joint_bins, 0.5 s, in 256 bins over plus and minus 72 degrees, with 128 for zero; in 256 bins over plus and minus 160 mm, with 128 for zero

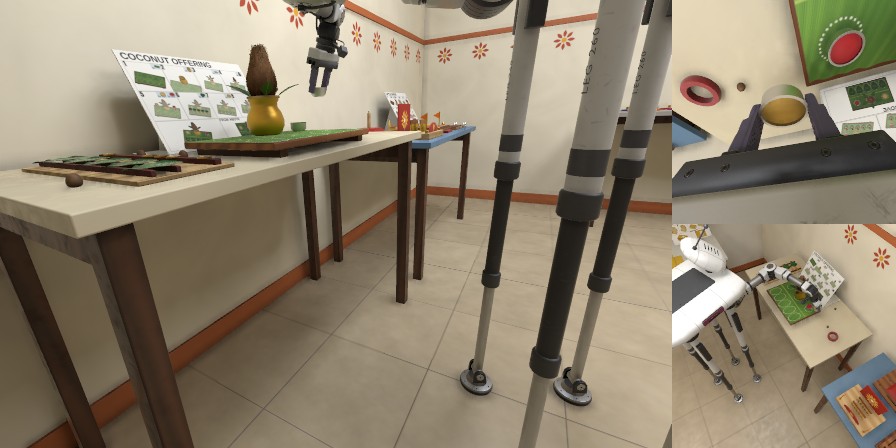R joints 5 98 86 92 100 87 111, 647 -461 943, 30 -15 -94, 47 88 0, 52. Torso joints 595. Base. Camera 430 701 866, 14 -93 -33, -99 -14 -5

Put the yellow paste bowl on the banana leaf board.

96 130 117 165 121 131 128 97 129 128 128 128
